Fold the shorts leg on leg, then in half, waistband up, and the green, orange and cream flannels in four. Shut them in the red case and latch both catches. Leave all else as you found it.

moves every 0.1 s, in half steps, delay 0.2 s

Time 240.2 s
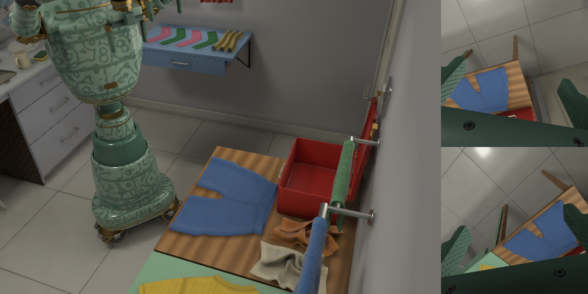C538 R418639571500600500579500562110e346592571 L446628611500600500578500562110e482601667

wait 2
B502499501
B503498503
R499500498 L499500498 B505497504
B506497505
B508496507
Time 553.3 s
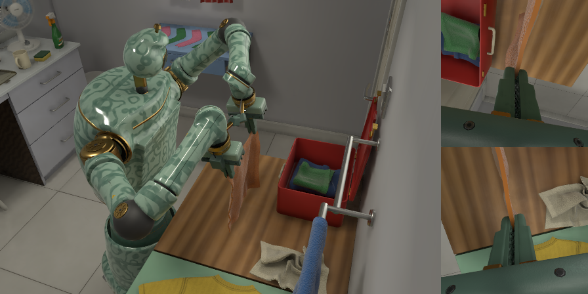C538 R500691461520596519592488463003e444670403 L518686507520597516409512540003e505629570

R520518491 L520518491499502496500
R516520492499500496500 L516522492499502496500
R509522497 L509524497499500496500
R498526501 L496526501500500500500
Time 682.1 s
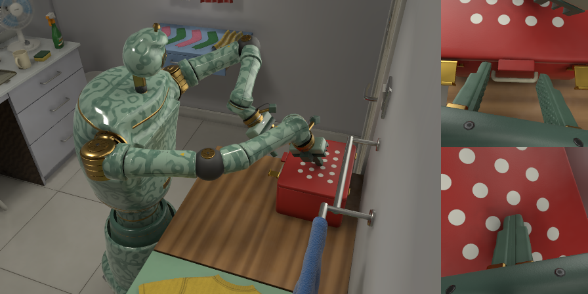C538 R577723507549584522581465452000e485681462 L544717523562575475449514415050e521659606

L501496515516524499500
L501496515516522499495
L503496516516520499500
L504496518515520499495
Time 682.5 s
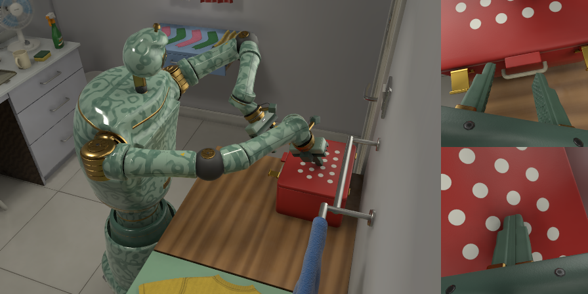C538 R577723507549584522581465453000e485681462 L544716526558578475435526429040e519657609

L504498520515518499500
L504498520515518499495
L504498520515520499500
L506498519515520499495
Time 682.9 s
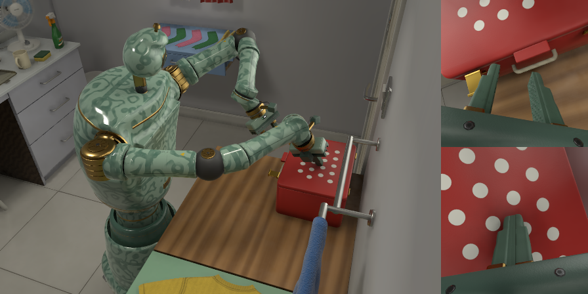C538 R577723507549584522581465453000e485681462 L544715530555580476425534443030e517655613

L506498519516518499500
L506498519516518499495
L506498517515520499500
L506500517516522499495
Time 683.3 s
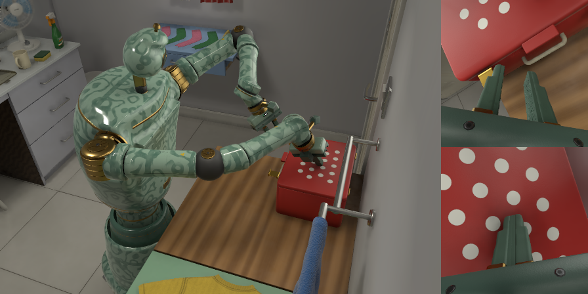C538 R577723507549584522581465453000e485681462 L545715534552583478418541459020e515654617

L506500517518522498500
L507500515519522500497
L507502515515522501500
L507504515513524500497
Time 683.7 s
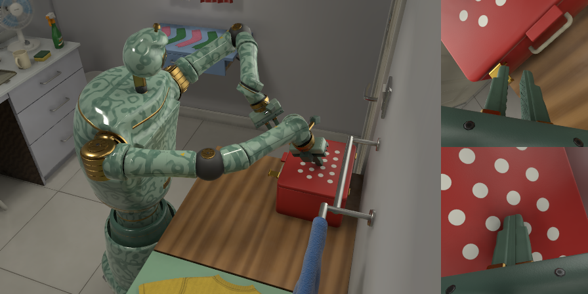C538 R577723507549584522581465453000e485681462 L546715538549585481413545479012e513652619

L508508516513524500500
L507510515515524501500e495496504
L507512515515524501500e495494504
L507514515515524501500e497498503
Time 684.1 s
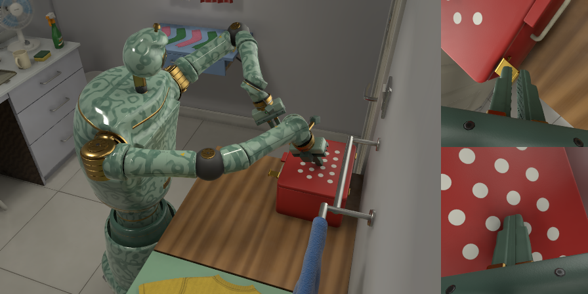C538 R577723507549584522581465453000e485681462 L548716542545587481411546501008e512652621

L506514513513524502500e499500503
L505512509513522500492
L504510507511520501500
L504506505509516501500
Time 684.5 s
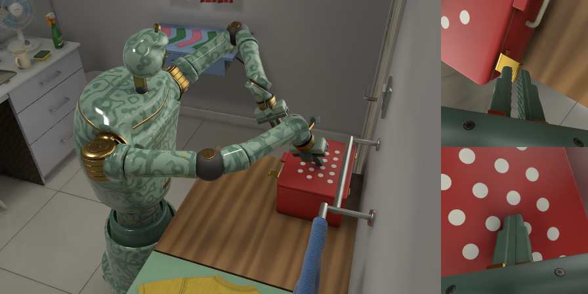C538 R577723507549584522581465452000e486681462 L549719544541590483413544522008e511652622

L503502503506508500500
L500500500
L500500500500500500500
hold
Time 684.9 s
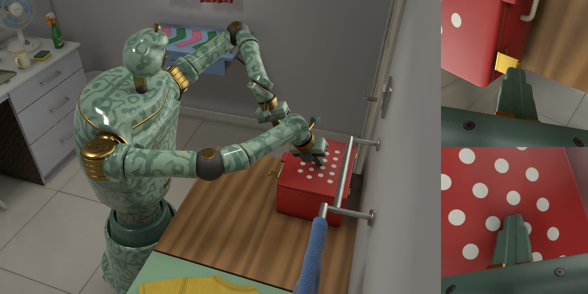C538 R577723507549584522581465452000e485681462 L550720545540591485416542533000e511651622

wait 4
L502502499
hold
hold
hold
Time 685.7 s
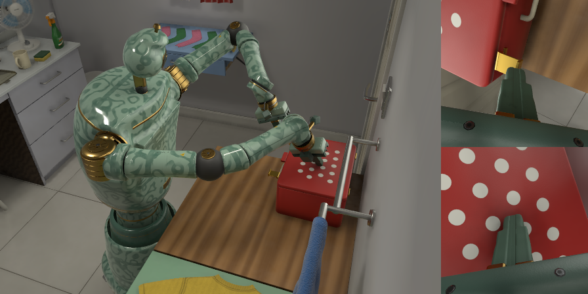C538 R577723507549584522581465452000e485681462 L550720545539591484416542533000e511652622

L504506499
L506512498
L504514499499500498500
L504514499499500496500e506518504
L502516499498500494500e505522509
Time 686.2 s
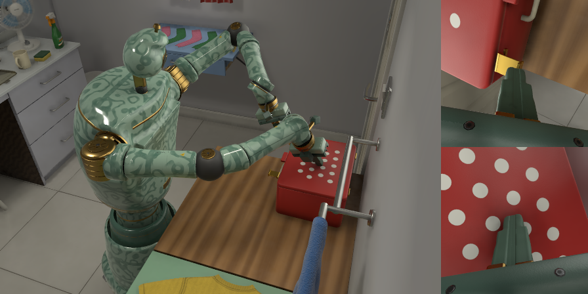C538 R577723507549584522581465452000e485681462 L551722545539591484416542533000e512652621

L500518500497500491500e503520509
L502518499496500489500
L504518499494500489500
L506518498494500489500
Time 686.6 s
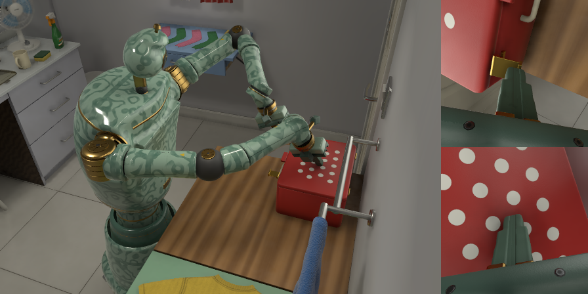C538 R577723507549584522581465452000e485681462 L551725545544588483418547532000e513656622

L507518496496500487500
L507516496496500489500
L507512496495500491500
L509510497495500491500
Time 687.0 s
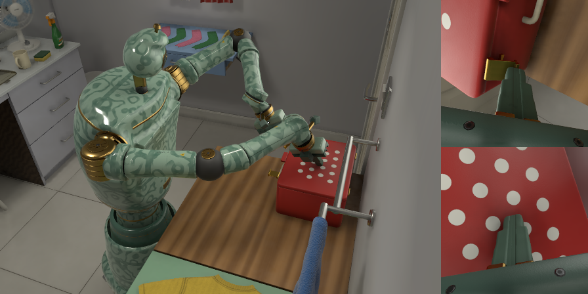C538 R577723507549584522581465453000e485681462 L552729545552583480423556530000e514660623

L511510496497500491500
L511508496497500491500
L509506495497500492500
L511506496497502492500
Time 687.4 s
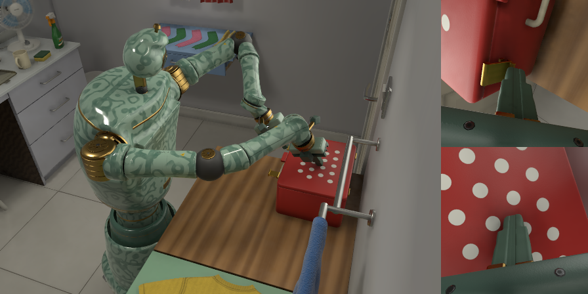C538 R577723507549584522581465453000e485681462 L554731544558578477427562528000e515662623

L515508495498502494500
L513508496
L513508496
L515508495
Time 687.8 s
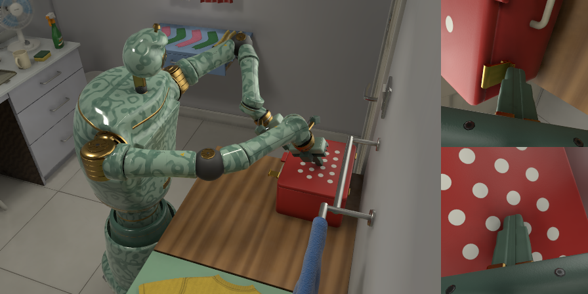C538 R577723507550584521581465453000e485681462 L555732543562574475431567527000e515664623

L515510495
hold
hold
L509504497
L504498499501500502500
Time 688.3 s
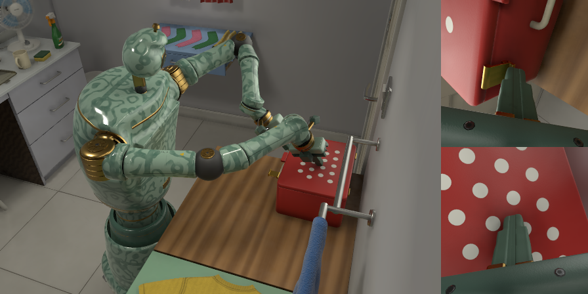C538 R577723507550584521580464453000e485681462 L555732543562574475431567527000e515664623

L494490502501500504500
L487482504502500506500
L483480506
L487486504501500504500
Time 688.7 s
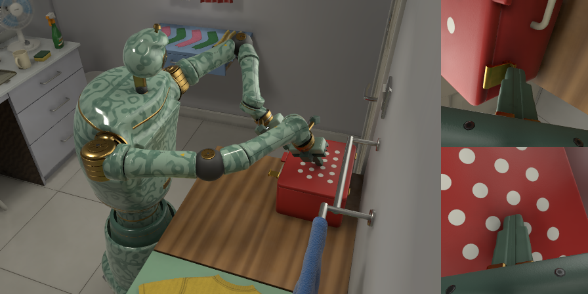C538 R577723507549584522581465452000e485681462 L555731543561576476430566528000e515663623

L494494502
hold
L500500500
hold
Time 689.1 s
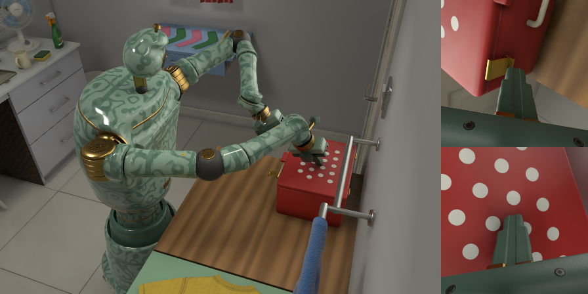C538 R577723507549584522581465452000e485681462 L552728544559577476428563528000e513661625

R499510498 L502498499
R496504495 L504492501497500505500
R489494487 L505482503493500511500
R480482477 L505470503489500512500
R475470470 L508460499486500515500e480490523
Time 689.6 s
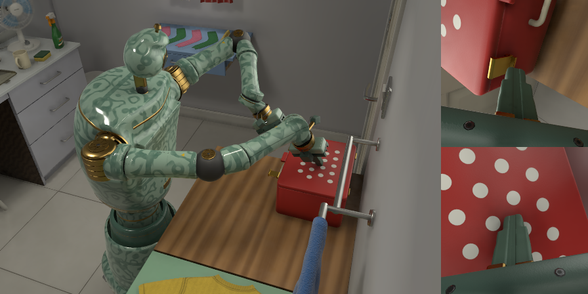C538 R576723507549584522581465453000e485681461 L552727545556579475426562527000e513661626

R472468471 L510462499486500515500
R467474471 L515468499486502515500
R457484472498500501500 L522476495489502516500
R444492476496502501500e479498442 L528482489490502516500
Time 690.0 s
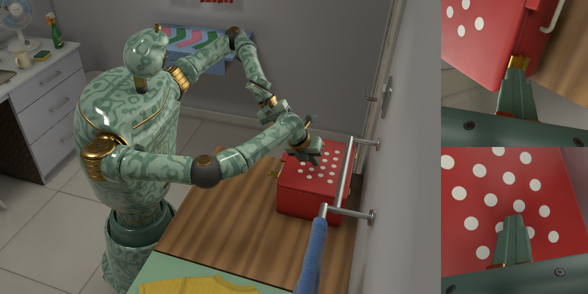C538 R571717501549584521581465452000e483678451 L554719544547582467420555522000e509660630

R430494479494502502500 L538486481490504516500
R420496482494500500500 L547488476489504516500
R423498490494500500500 L546490474490502516500
R430500500494502502500 L542494475492502515500
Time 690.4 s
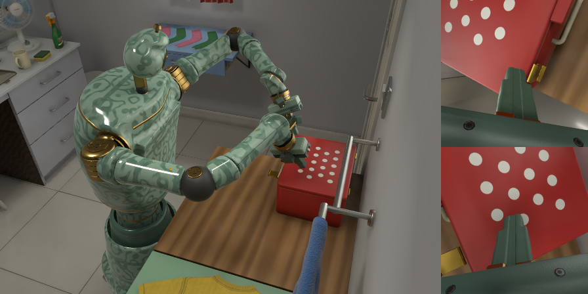C538 R558714495550585518580463453000e479677438 L562715541536584459414546520000e510660629

R444500508491502503500 L537500473495502510500
R456502514485500505500 L532502468499502504500
R461504517484500508500 L525504460503502503500
R463508514484500508500 L522506453503502503500
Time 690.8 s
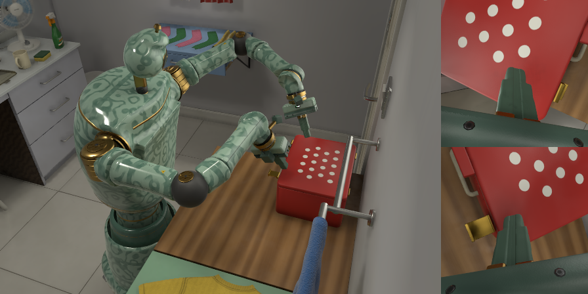C538 R544714496550586512580460454000e474674430 L571714535526585454410538519000e515661621

R468508513485500505500 L517508450503502503500
R472508511485500505500 L513510451503502503500
R477508512483500506500 L510510461503500503500
R484506509483500506500 L507510470501500504500
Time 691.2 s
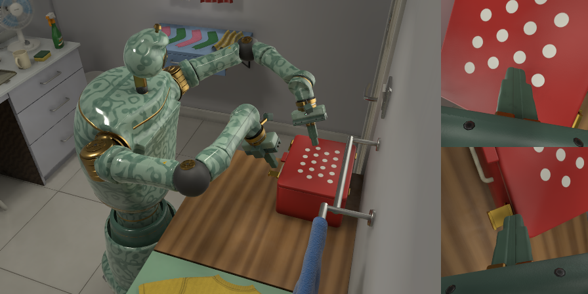C538 R537716499546589501581459459000e475668434 L576716524523587456409535522000e521662609

R489508506487500506500 L503512478501502502500
R493510504491500505500 L499518485
R494512502491500503500 L499520490
R495512504491500503500 L499520492
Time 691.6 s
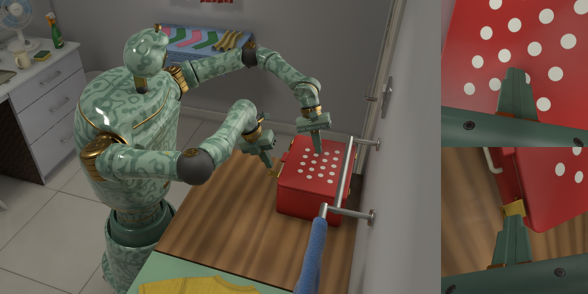C538 R534718501542590492583458464000e478664440 L577719518520588457408532524000e523663600

R497510503492500503500 L500518494
R500508500492500503500 L500518494
L500518494
hold
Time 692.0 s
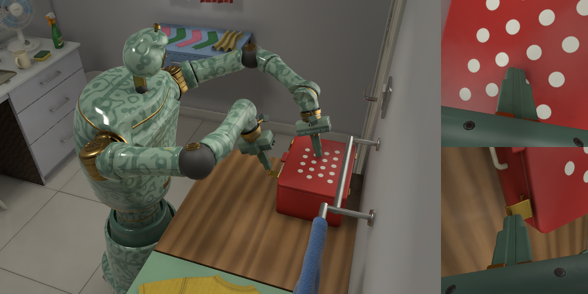C538 R533720501540590486584457467000e479663444 L577721517521588457409533523000e524665599

hold
hold
hold
R503502497
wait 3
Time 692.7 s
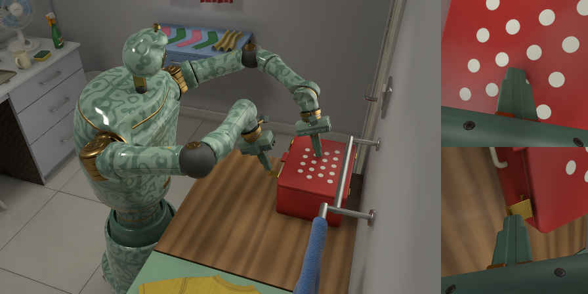C538 R533721501540590484584457467000e479663445 L577721517521588457409533523000e524665599

R505506496
R507514496
R507518496
R506516498499500498500
R504516499497500492500
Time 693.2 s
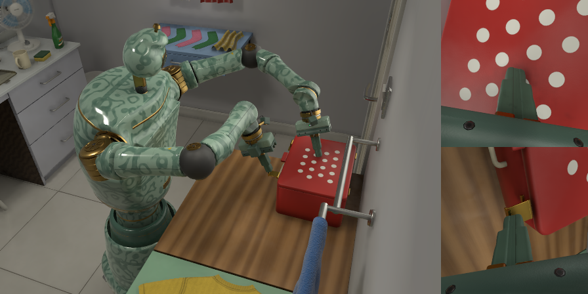C538 R533723501540590484584457467000e479664445 L577721517521588457409533523000e524665598

R502518499496500489500
R503520497496500489500
R505518496496500489500
R507518496494500489500
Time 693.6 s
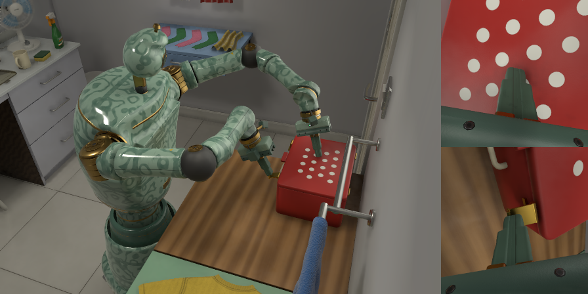C538 R534727501545587482581451468000e480666445 L577721517521588457409533523000e524665598

R509518497494500489500
R509516497496500489500
R509514495497500491500
R511512494497500491500e502498506
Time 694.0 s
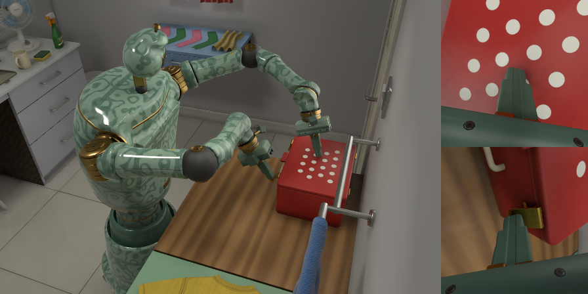C538 R535730500553582479577443470000e481667446 L577721517521588457409533523000e524665598

R513510494497500491500e501490508
R513508494497500492500e501490508
R513506494497500492500e501490508
R515508493497500492500e501490510
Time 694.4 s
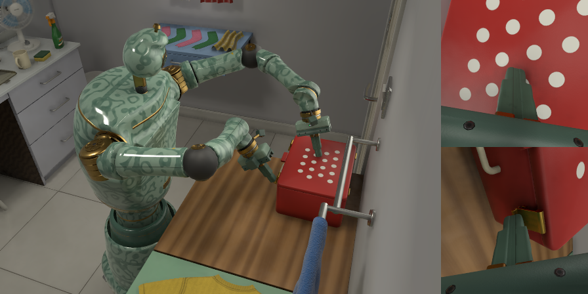C538 R537732499559578477572437472000e481667447 L577721517521588457409533523000e524665598

R516508492498500494500e501492508
R518510490
R520510489
R520510489
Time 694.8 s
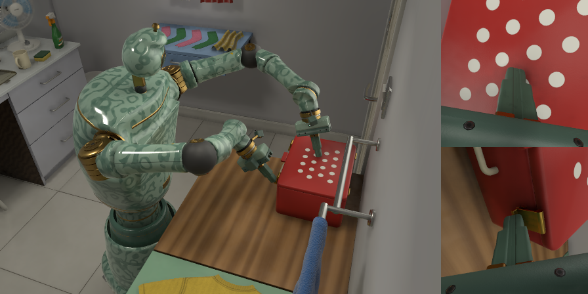C538 R537733499562575476570433473000e481664449 L577721517522588457409534523000e524665598

R518510492
hold
hold
R513504494
R505498496501500502500
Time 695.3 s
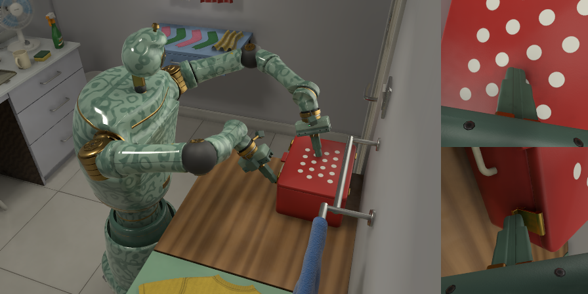C538 R538733499562575476570434473000e481664449 L577721517522588457409534523000e524665598

R496488499501500504500
R484480503501500504500 L500518494
R481480506501500504500
R489486504501500504500
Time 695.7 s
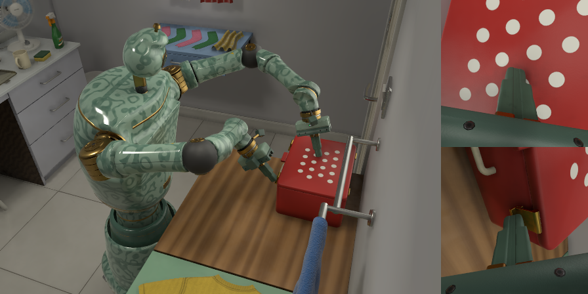C538 R537731499561576477571435473000e481663449 L577721517521588457409533523000e524664599

R494494502
hold
hold
hold
